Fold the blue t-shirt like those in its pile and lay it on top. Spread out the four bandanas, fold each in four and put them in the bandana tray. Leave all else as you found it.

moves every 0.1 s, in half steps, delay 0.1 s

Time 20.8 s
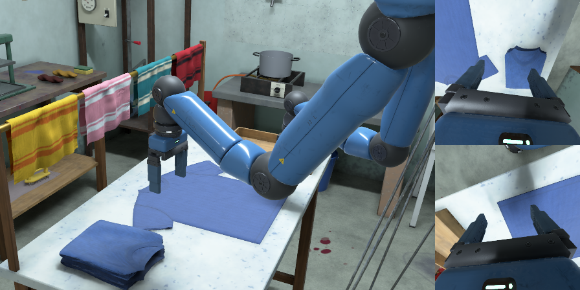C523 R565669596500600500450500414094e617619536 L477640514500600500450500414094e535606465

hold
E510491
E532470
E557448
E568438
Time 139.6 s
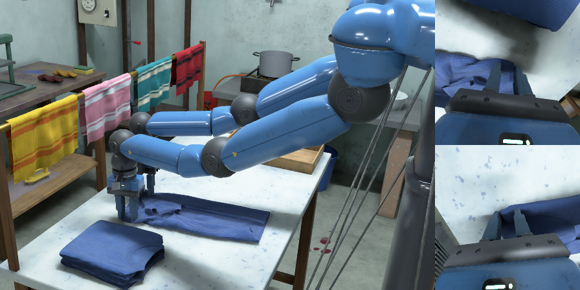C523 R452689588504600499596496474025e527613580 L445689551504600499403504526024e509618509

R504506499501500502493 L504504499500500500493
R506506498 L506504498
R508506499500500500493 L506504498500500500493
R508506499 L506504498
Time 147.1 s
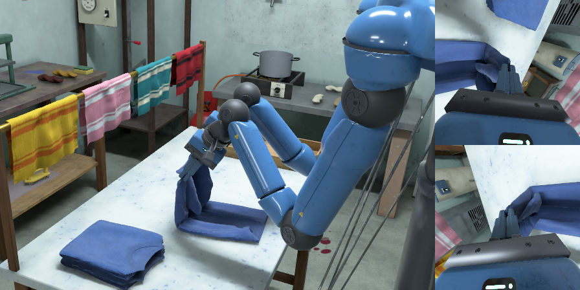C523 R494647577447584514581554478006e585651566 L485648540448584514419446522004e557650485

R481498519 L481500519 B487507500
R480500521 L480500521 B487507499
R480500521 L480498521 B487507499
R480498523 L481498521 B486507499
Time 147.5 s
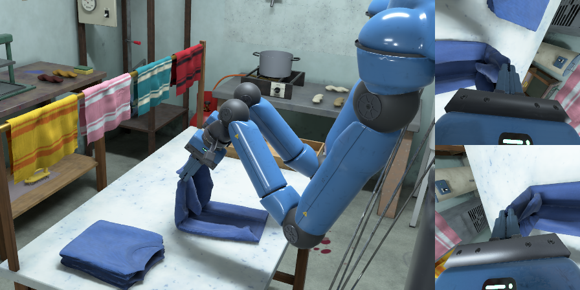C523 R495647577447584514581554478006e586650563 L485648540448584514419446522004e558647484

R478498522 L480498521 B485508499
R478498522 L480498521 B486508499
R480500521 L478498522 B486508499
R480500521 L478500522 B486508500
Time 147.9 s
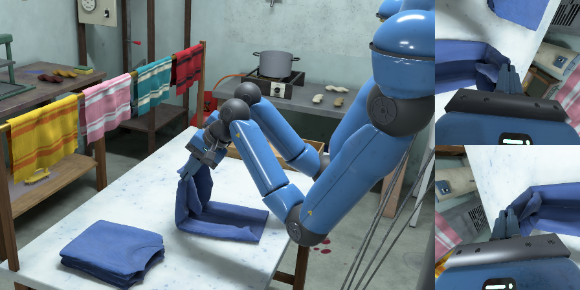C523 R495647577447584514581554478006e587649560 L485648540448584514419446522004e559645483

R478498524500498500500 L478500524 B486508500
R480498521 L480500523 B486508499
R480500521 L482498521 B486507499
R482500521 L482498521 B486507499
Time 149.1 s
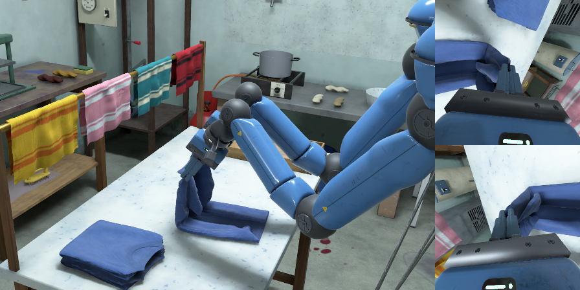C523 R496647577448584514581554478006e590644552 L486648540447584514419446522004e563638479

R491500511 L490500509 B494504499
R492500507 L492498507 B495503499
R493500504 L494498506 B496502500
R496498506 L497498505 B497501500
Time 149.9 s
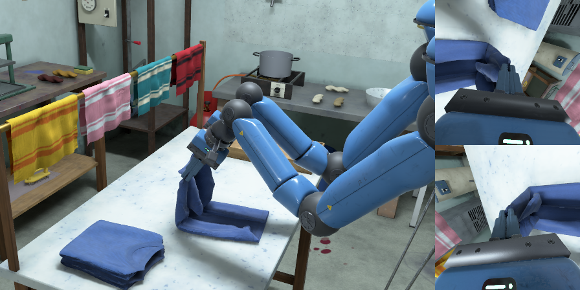C523 R496647577447584514581554478006e591642551 L486648540447584514419445522004e564635478

hold
hold
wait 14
R502500499 L502500499
R511500496 L509500497
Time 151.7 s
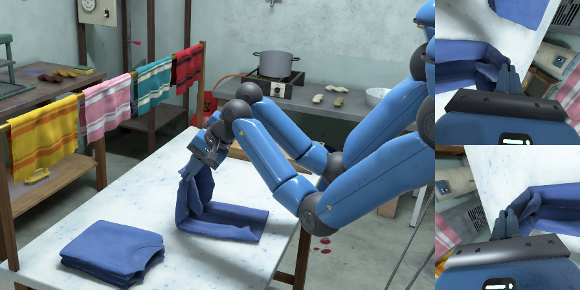C523 R496647577447584514581554478006e591642551 L486648540447584514419445522004e564635478

R523502492 L521500493
R538504487 L534502489500500500500
R549510484499500498500 L546508485
R558516483 L551514483499500498500
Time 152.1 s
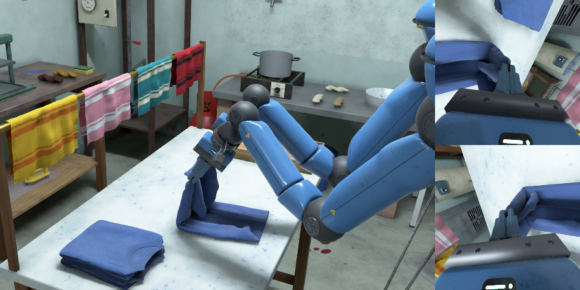C523 R502648575448584514581554478006e595645550 L492649538447584514419445522004e567638477

R561522482501500497500 L555520482499500496500
R559528482501498496500 L556526484498498494500
R558536483498498494500 L556532484498500494500
R556542485497500492500 L554540484498500494500
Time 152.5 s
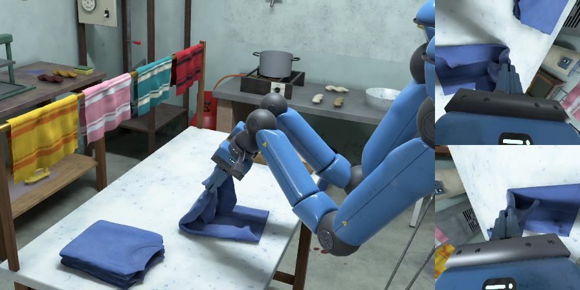C523 R515654571449585513583552479006e606650546 L504654535450585513417448522004e574643472

R554548486497502492500 L551548487498500494500
R549552488497500492500 L547550489497500492500
R544554487497500492500 L543552490497500492500
R542554488497500492500 L541554491497500492500
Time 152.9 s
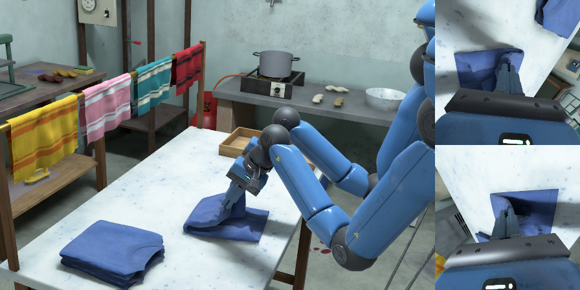C523 R527665568454588512585547477006e619653543 L515665532454588512415453523004e581648466

R539556489499500492500 L537556490499500492500
R533554491500500494500 L530554490500500494500
R527548493498500494500 L525548492498500494500
R520538496 L520538496
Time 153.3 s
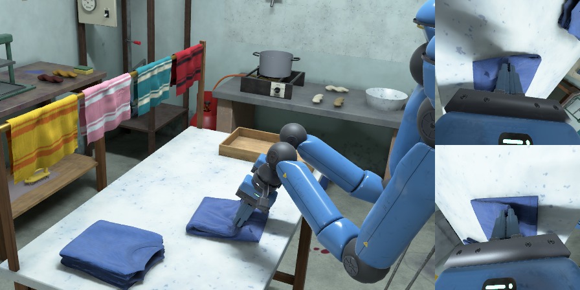C523 R536678565460591511588542477006e631655540 L524678529459591511412458523004e587651459

R514526497499500498500 L512526498499500498500
R508512497 L506514498499500498500
hold
R500500500
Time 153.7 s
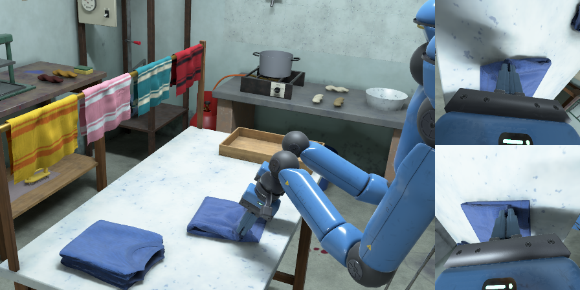C523 R537682565460591511588541477006e634655539 L525682529460591510412459523004e588651458

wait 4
R501500502 L501500502
hold
hold
hold
R504502499497500492500 L503502497497500492500
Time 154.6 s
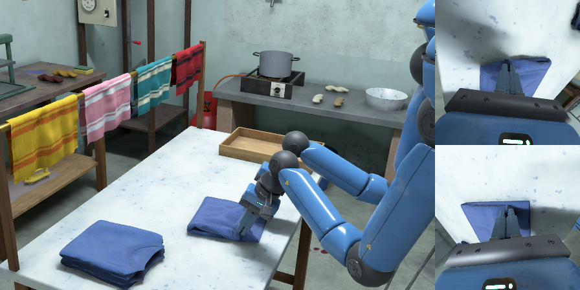C523 R537682565460591511588541477006e634655539 L525682529460591510412459523004e588651458

R509506495497500484500 L509506495497500484500
R509508495496500482500 L511508496496500480500
R509508497494500483500 L511508496494500481500
R509506497494500483500 L511508494494500483500
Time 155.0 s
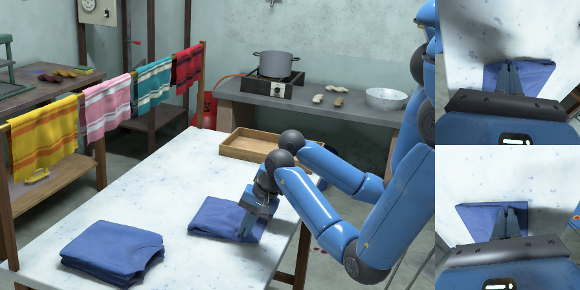C523 R539683564469595509591532476006e630655540 L527683529469595508408468524004e586650460

R509506497496500482512 L509506495497500484515
R506502498498500488500 L508504497497500491500
L502500499499500496500
hold
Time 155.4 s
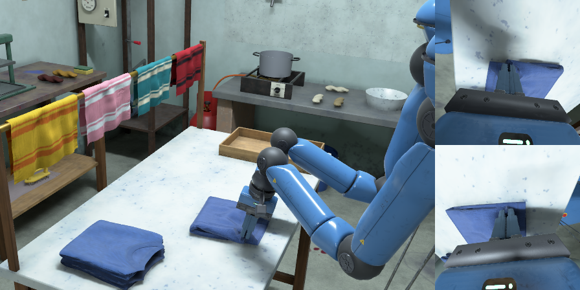C523 R540684564480598506595521475006e625654541 L529684528479598505406478525004e584650461

hold
hold
R500500500500500500513 L502500499500500500514
R504500499 L506500500
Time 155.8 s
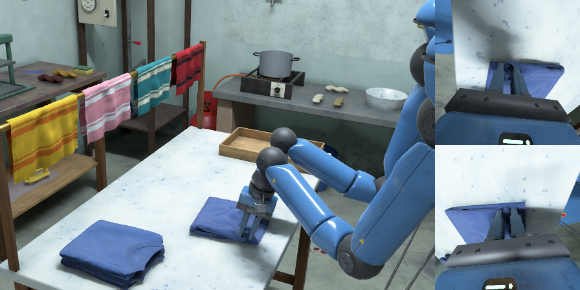C523 R541684564480598505595521475018e625654541 L529684528480598505405479525019e584649462

R509500497500500500516 L513500500499500498518
R513498496499500498500 L515500501
R515500495499500496500 L516500503499500496500
R515502495498500494500 L519500506498500494500
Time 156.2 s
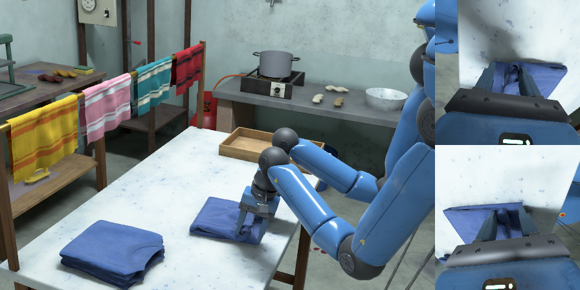C523 R542684563481598505595520475047e626654541 L531684528481598505405480525050e585650461

R516502497498500494500 L520502508498500494500
R510506499499500496500 L513508506499500496500
R504512499 L505514503
R502516499 L503516501
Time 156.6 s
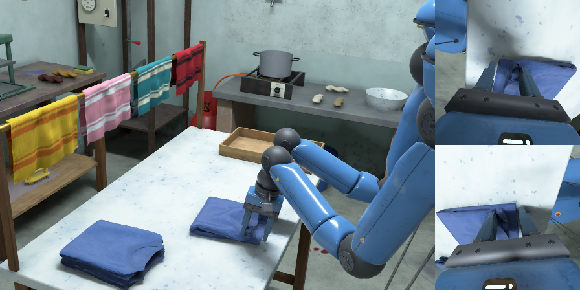C523 R545685563484599504595516475047e627654541 L535685529484599504405484525051e585649462

R500516500 L502514499
R500514500 L500512500
R500512500 L498512501
R500508500499500498500
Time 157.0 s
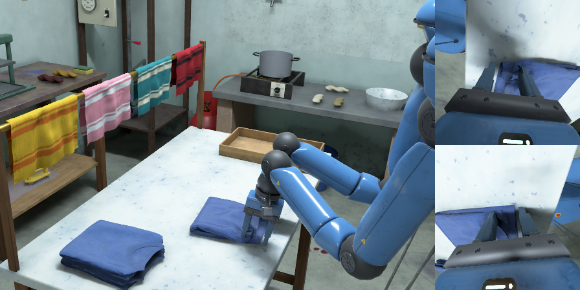C523 R545688563484599504595516475047e628654540 L535688530484599504405484525050e585650462

L500506500499500498500
hold
hold
hold
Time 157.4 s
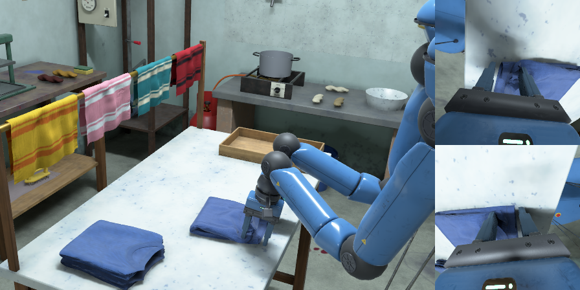C523 R545688562484599504595517475047e628654540 L535688530484599504405484525050e585650462

R500508500500500500495 L500506500500500500492
R500508500501500502489 L498506501500500500486
R498508501501500502500 L496506499501500502500
R494508502501500502483 L492506501500500506479
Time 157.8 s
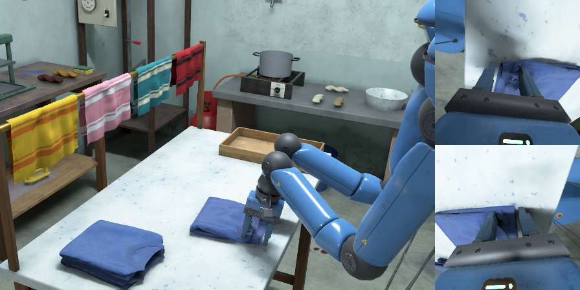C523 R545688562482598505595518475047e629655540 L535688530484599505405483525051e585650461

R492508503501500504500 L488508502500500506500
R496508501502500506493 L492506501502500506490
R494508502503500508500 L494506500503500508500
R494508502503500508494 L496508501501500508495
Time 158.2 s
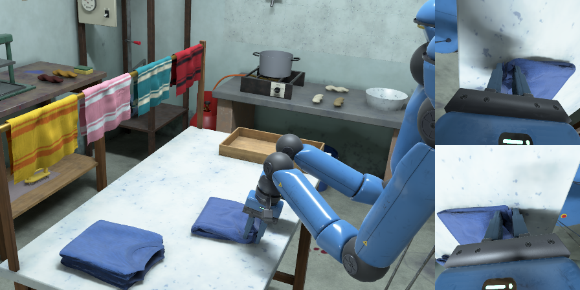C523 R544688563477597506594524475024e630655540 L533688530478597507406477525024e586650461

R494508502501500508500 L494508500501500508500
R496508501501500508495 L494508500501500510493
R494508502504500511500 L494508500502500512500
R492510503504500513493 L494508500503500514494
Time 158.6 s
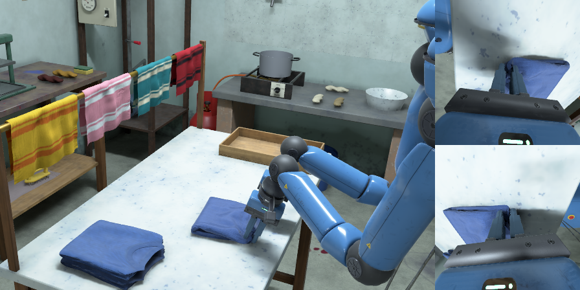C523 R543688563468594508591533476015e635655539 L532688531468594509409467524015e589651458

R494508502504500513500 L492508501503500514500
R495508504504500511495 L492510501501500510495
R493508504502500506495 L494508500500500506495
hold
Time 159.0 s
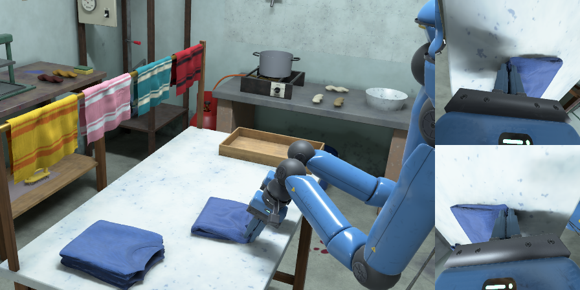C523 R542688563460591511588541477006e639655537 L531688531461591511412459523008e590652456

R495508504 L494510500
hold
hold
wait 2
R496502501500500500500 L496504499
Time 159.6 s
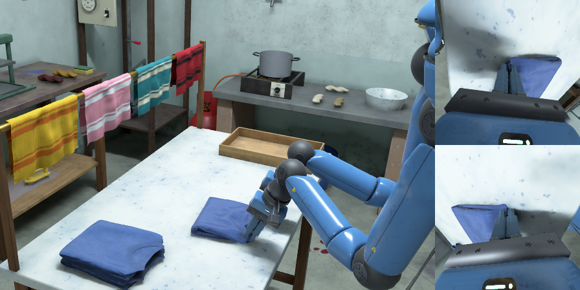C523 R541688563460591511588541477006e639655538 L531688531460591511412459523008e591652456

R494494502501500502500 L494496500499500503500
R495486504501500504500 L492486501499500504500
R495476504501500504500 L494478500501500504500
R494466502502500506500 L494468500502500506500
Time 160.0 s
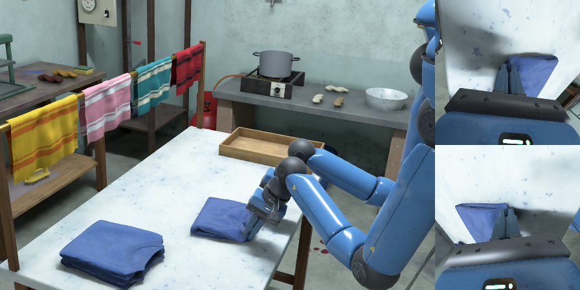C523 R541686564458590511587543477006e640655537 L530685531458590511413457524007e591652456

R494462500503500508500 L494462500501498508500
R494464500503500508500 L494464500501500508500
R494470502503500508500 L494470502503500508500
R496476501 L496478501502500506500
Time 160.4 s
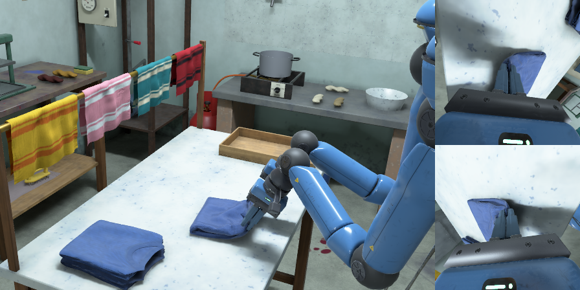C523 R539677564453587513584549478006e639655538 L528677531453587512415452522007e590652457

R498484501501500504500 L498484501501500504500
R498492501 L498492501
L500498500
hold
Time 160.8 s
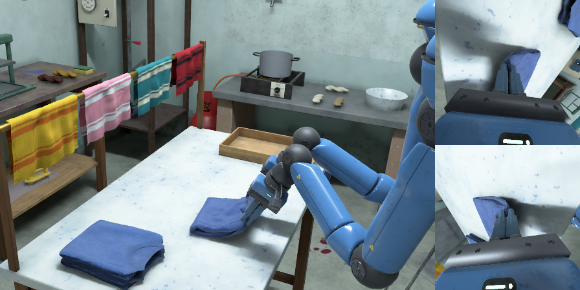C523 R539675564452586513584550478006e639655538 L528675531452587513416450522007e590652457

hold
R496492501501500502500 L496492501501500502500
R489484504 L491484503501500504500
R483474506499500504500 L483474506502500506500
R477466508501500508500 L475466508501500508500
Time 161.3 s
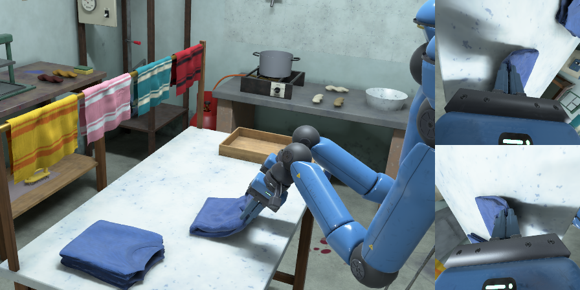C523 R538673565451586513583551478006e637655538 L527673532451586513417449522007e590651458

R470458510503500509500 L471460508501500510500
R465454509503500509500 L467456509503500509500
R465454508503500509500 L465456508503500509500
R463454508503500509500 L465456508501500510500
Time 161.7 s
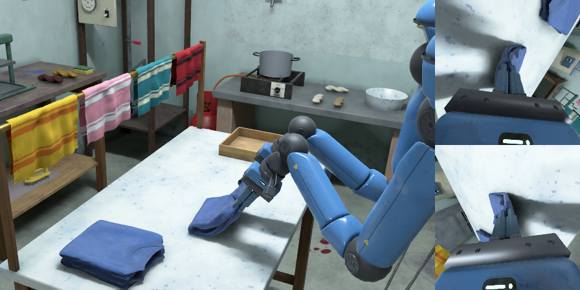C523 R530663567445582515579557479006e629655540 L520663534445582515421443521007e586650463

R463456508503500509500 L463456508503500509500
R461456509503500509500 L463456508503500509500
R458454508503500509500 L462456506502498512500
R458452506504500511500 L460456505502498512500
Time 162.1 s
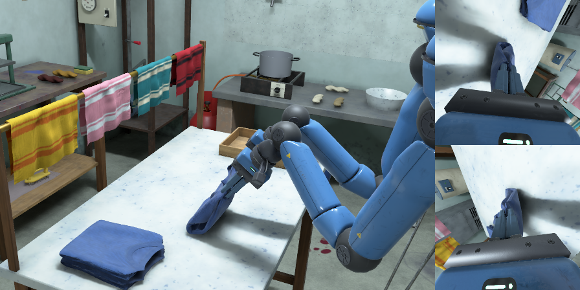C523 R521653569439578517575563480006e619653543 L511654536439578516425437520007e582647467

R457454504504500511500 L457454504504500511500
R455456504503500509500 L456456502503500509500
R454460503503500509500 L458460501503500509500
R456466500501500510500 L458466499501500510500
